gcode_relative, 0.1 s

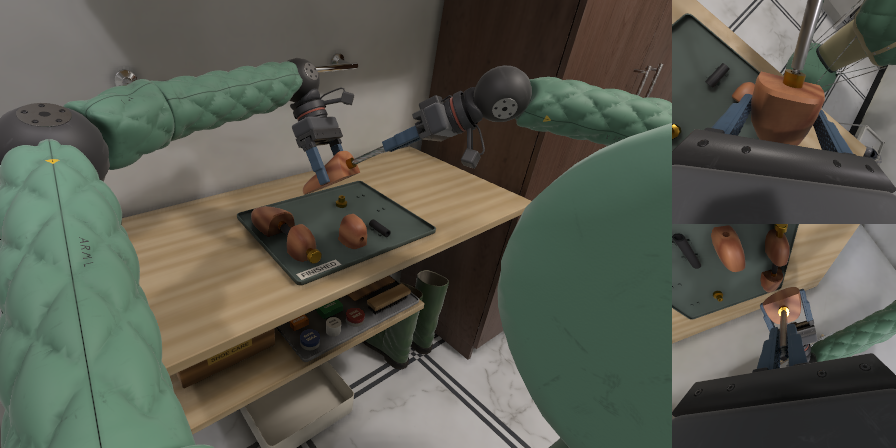R 691 -207 270, 59 58 -56, -50 81 31, 11. L 769 -126 184, -58 -17 -80, -56 80 23, 83. Base. Camera 58 206 546, 77 -37 -52, -41 -91 4

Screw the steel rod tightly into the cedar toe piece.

T1 G91 G1 X0.0 Y0.0 Z0.0 A6.4 B7.1 C-6.2 S0.2
T2 G91 G1 X0.0 Y0.0 Z0.0 A0.0 B0.0 C0.0 S73.3
